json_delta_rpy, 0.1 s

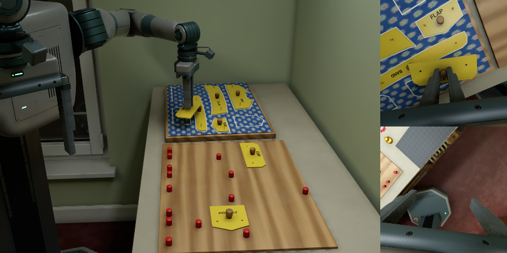R 432 -302 331, 0 0 -100, -38 -93 0, 128. L 237 542 88, 0 0 -100, 23 -97 0, 16. Base. Camera 982 -707 677, -46 78 -42, 86 50 -2

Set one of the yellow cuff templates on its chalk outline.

{"left": {"position": {"x": -10.4, "y": 6.2, "z": -4.1}, "rotation": {"roll": -0.3, "pitch": -0.3, "yaw": 4.2}, "grip": 0.00}}
